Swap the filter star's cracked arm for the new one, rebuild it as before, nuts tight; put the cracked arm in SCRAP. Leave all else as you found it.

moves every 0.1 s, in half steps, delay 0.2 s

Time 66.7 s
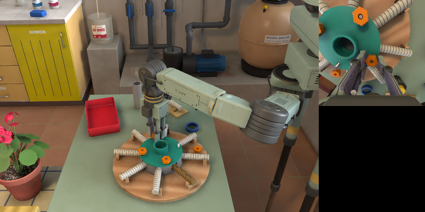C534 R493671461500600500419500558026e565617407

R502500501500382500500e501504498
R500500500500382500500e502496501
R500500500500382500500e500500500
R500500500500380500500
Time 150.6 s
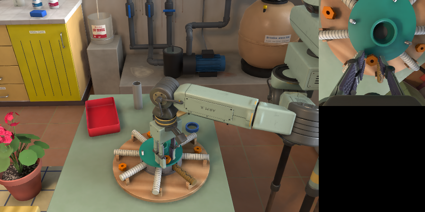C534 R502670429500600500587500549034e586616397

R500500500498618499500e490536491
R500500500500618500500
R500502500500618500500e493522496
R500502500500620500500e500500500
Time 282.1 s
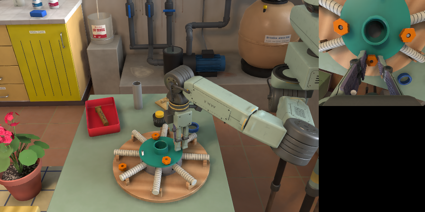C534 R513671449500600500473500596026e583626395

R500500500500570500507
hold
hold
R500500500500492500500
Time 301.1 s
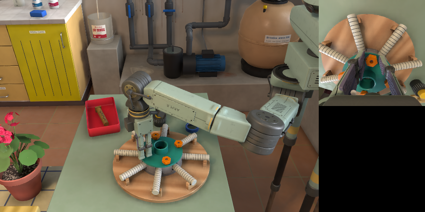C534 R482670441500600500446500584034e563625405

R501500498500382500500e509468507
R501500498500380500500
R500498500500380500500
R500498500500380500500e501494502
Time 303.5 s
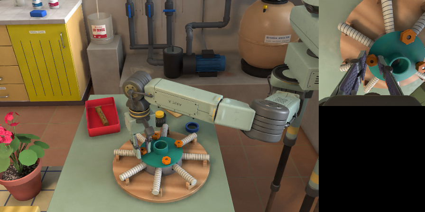C534 R482670440500600500591500541026e566618406

R500500500500550500500
R500500500500598500500
R500500500500618500500
R500500500500620500500
R500500500500620500500
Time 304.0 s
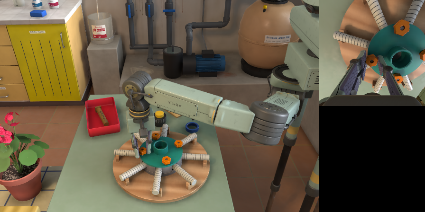C534 R482670440500600500600500506026e565620406

R500500500500618500500
R500500500500618500500
R500500500500618500500
R500500500500618500500
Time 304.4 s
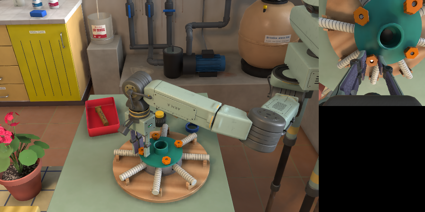C534 R482670440500600500567500426026e564625405

R500500500500620500500e500498500
R500500500500618500500
R500500500500622500500
R500500500500620500500e502494501
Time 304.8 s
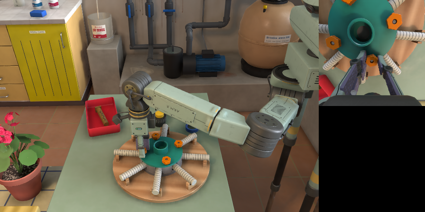C534 R482670440500600500485500401026e563627404

R500500500500620500500e504488501
R500500500500620500500
R500500500500618500500
R500500500500622500500e504490501
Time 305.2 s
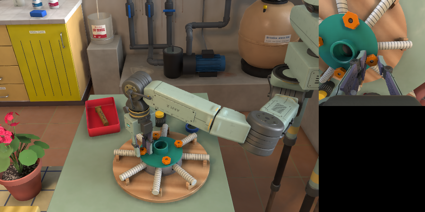C534 R482670440500600500413500451026e563626404

R500500500500620500500
R501500498500620500500
R501500498500618500500e498504499
R501500498500620500500e504488501
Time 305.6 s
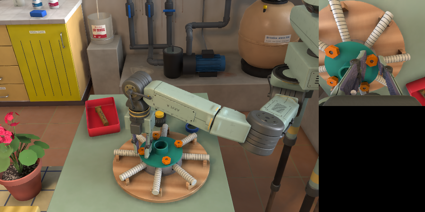C534 R482670440500600500408500539026e563627404

R500500500500620500500
R500500500500620500500
R500500500500612500510
R501500498500570500507
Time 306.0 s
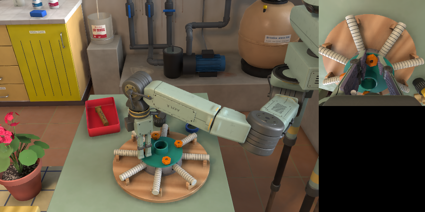C534 R482671440500600500472500596026e563627404

R500500500500524500500
hold
R500500500500492500500
R500500500500450500500
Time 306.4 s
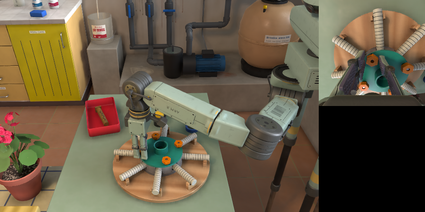C534 R482670440500600500525500597034e563629404

R500500500500404500500
R500500500500384500500
R500500500500384500500
R500500500500380500500
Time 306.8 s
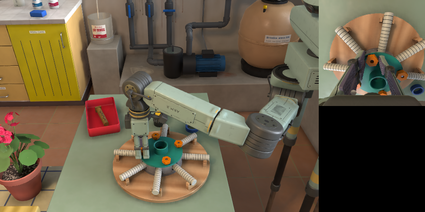C534 R482671440500600500488500599034e563628404

R500500500500382500500e507472504
R500500500500382500500
R500500500499382502500
R501500498500380500500
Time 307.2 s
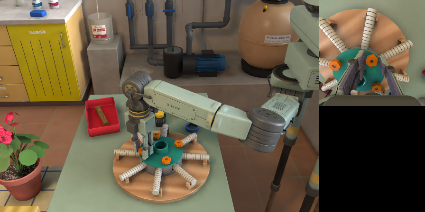C534 R482671440501600500415501553034e564623405

R500498500502382501500
R500500500500380500500
R500500500500380500500e502496501
R500500500500380500500
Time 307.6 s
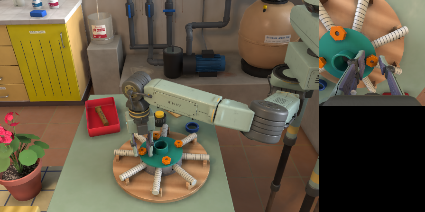C534 R482671440500600500405500467034e565617406

R500500500500380500500e500502500
R500498500499380502500e501504498
R500500500500382500500
R500500500500380500500e498502499
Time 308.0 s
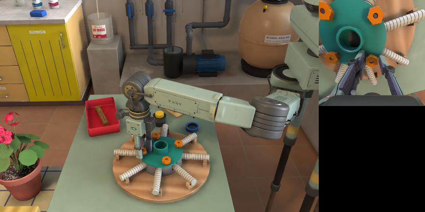C534 R482671440500600500468500405034e566616407

R500500500500384500500
R500502500500382500500e496508499
R500500500500382500500e498506499
R499500502500380500500e499496502
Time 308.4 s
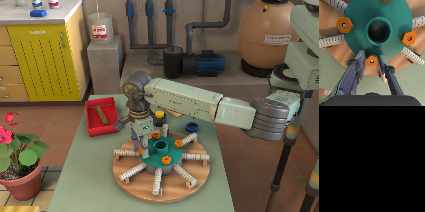C534 R482671440500600500554500416034e566616407

R500500500500382500500e498502499
R500500500500378500500
R500500500500380500500
R500498500500380500500e504474509
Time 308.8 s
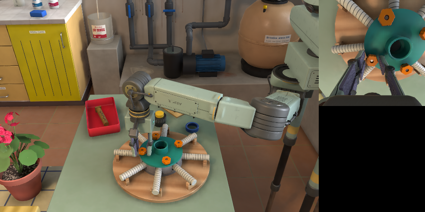C534 R482670440500600500599500489034e566617406

R500500500500390500490
R500500500500430500500
R500500500500476500500
R500500500
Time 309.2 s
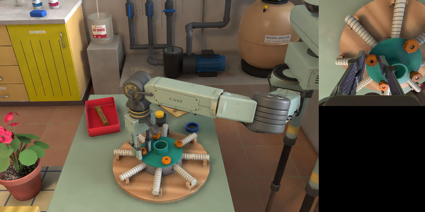C534 R482671440500600500572500570033e567612408

hold
R500500500500500500500
R500500500500500500496
hold
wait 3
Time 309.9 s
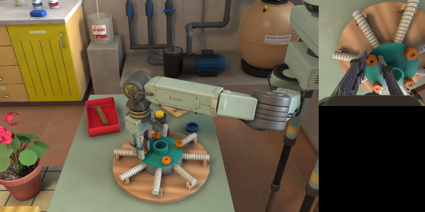C534 R482671440500600500564500577027e567611408

R500500500500550500500
R500500500500600500500
R500500500500618500500
R500500500500618500500
R500500500500620500500
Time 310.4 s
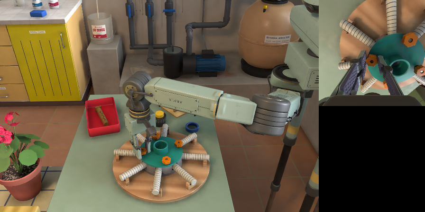C534 R482671440500600500592500539027e566613407

R500500500500620500500
R500500500500622500500
R500500500500620500500e491532493
R500500500500620500500
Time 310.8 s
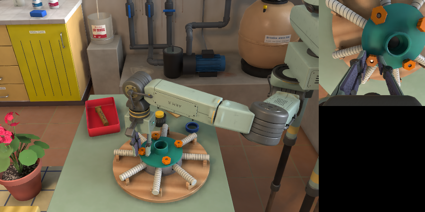C534 R482671440500600500588500453027e565619406

R500500500500618500500
R500500500500620500500
R500500500500622500500
R500500500500618500500e498506499
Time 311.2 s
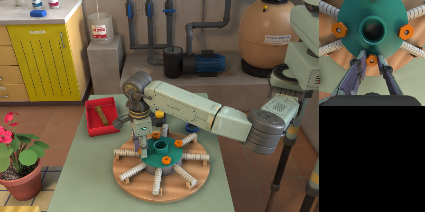C534 R482671440500600500517500401027e564625404

R500500500500620500500e499494502
R500500500500618500500
R500500500500618500500
R500500500500618500500e502494501
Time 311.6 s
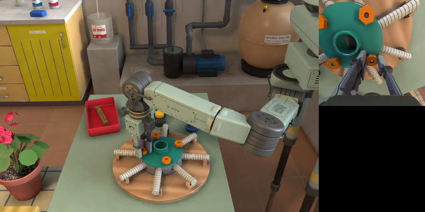C534 R482671440500600500433500425027e563627404

R501500498500620500500e504486501
R501500498500620500500
R501500498500620500500
R500500500500620500500e501490502
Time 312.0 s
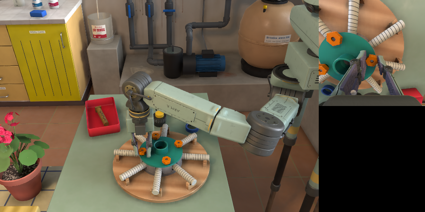C534 R482671440500600500400500505027e563627404

R500500500500620500500
R501500498500618500500
R501500498500620500500
R501500498500618500500
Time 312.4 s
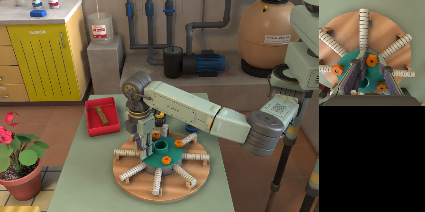C534 R482671440500600500442500582027e563627404

R500500500500612500510
R500500500500572500507
hold
hold
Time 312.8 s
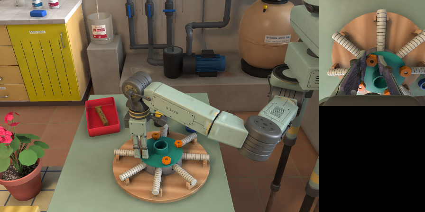C534 R482671440500600500521500598029e562630404

R500500500500492500500
R500500500500450500500
R500500500500404500500
R500500500500386500500
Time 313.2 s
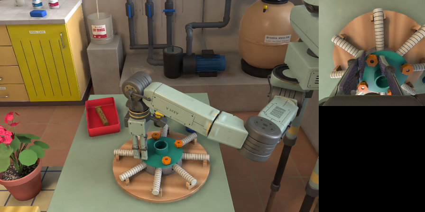C534 R482671440500600500518500598034e562631404

R500500500500382500500
R500500500499382502500
R500500500500380500500
R500500500500382500500
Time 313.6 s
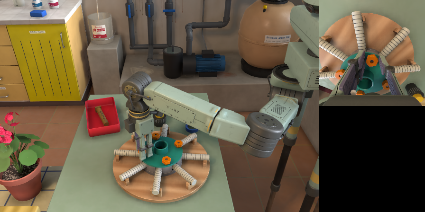C534 R482671440500600500437500578034e563628404

R500500500500382500500
R500500500500382500500e509472505
R500498500500384500500
R501500498500382500500
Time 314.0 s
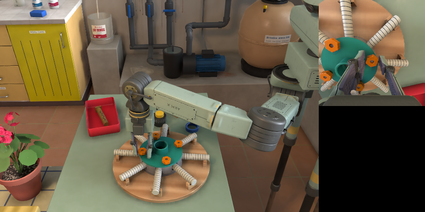C534 R482671440500600500400500499034e564623405

R501500498500380500500
R500500500500380500500e505484504
R500500500500378500500e502498501
R500500500499382502500
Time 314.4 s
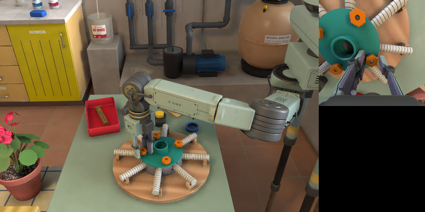C534 R482671440500600500438500422034e565617406

R500500500500384500500e501502498
R499498502500380500500e498504499
R499500502500380500500e499498502
R500500500500382500500e498502499
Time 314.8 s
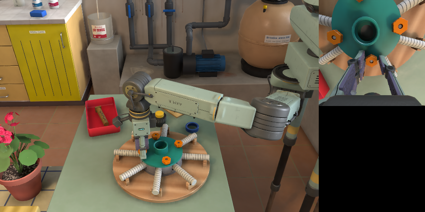C534 R482671440500600500522500403034e566616406

R500500500500380500500
R500500500500380500500e499508498
R500500500500382500500
R500502500500380500500e500502500
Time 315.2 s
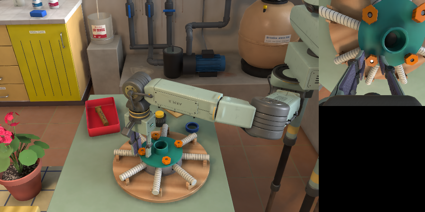C534 R482671440500600500590500457034e566616407

R500498500500380500500e498504499
R500500500500380500500
R500500500500388500485
R500500500500432500500
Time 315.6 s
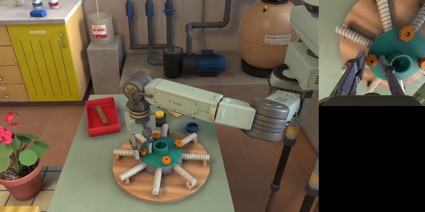C534 R482671440500600500590500544034e566617406

R500500500500476500500
hold
R498500499500500500500
hold
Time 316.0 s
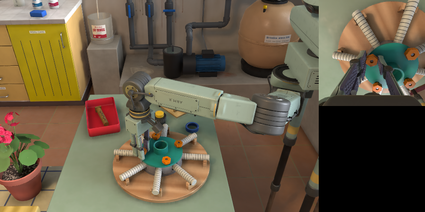C534 R482671440500600500564500577027e566613408

hold
R498500499500500500490
hold
hold
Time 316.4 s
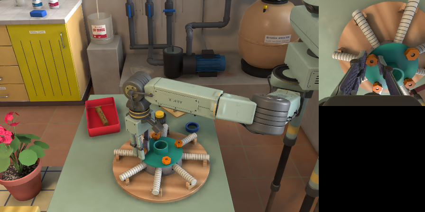C534 R482671440500600500564500577026e566613408

hold
hold
R498500499500548500500
R498500499500598500500e495530488
R498500499500618500500
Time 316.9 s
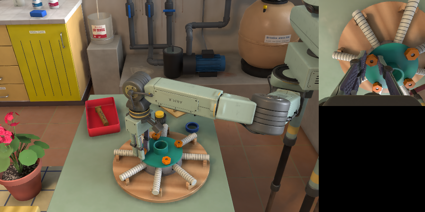C534 R482671440500600500564500577026e566613408

R500500500500616500500
R500500500500616500500
R500500500500616500500
R500500500500614500500
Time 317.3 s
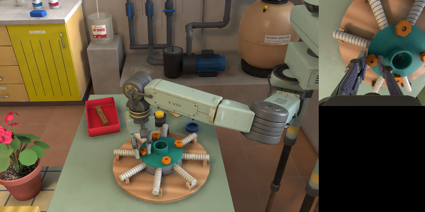C534 R482671440500600500600500509026e565619406

R500500500501616498500
R500500500501614498500
R500500500500614500500
R500500500500616500500
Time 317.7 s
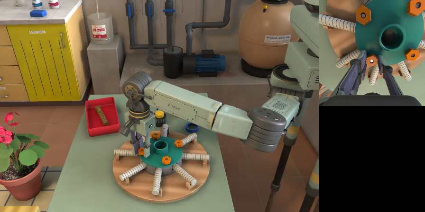C534 R482671440500600500571500429026e564624405

R500500500500616500500e498508499
R500500500500614500500e502496501
R502500501500612500500
R502500501500616500500
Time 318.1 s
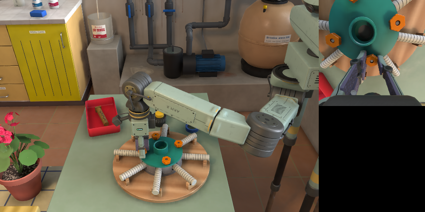C534 R482671440500600500491500400026e563627404

R502500501500616500500e502494501
R500500500500614500500
R501500498500616500500
R501500498500616500500
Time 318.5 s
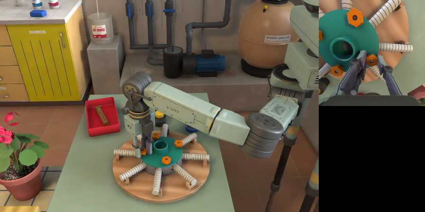C534 R482671440500600500419500442026e563627404

R501500498500614500500e504488501
R501500498500614500500
R501500498500618500500e500500500
R501500498500616500500
